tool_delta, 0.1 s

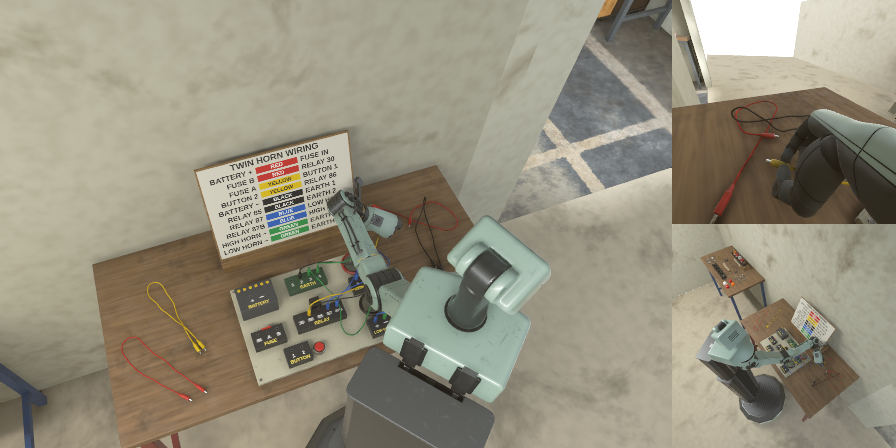R 218 1549 1046, 20 88 43, 91 0 -42, 0, tips 22 42 129, 25 65 131, 8 53 79, -13 50 70. Base. Camera 1574, 2 83 56, 100 -3 0

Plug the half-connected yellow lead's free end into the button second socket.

R505500491500500500500t500503499i500497498m500500501r500500500 B500500500
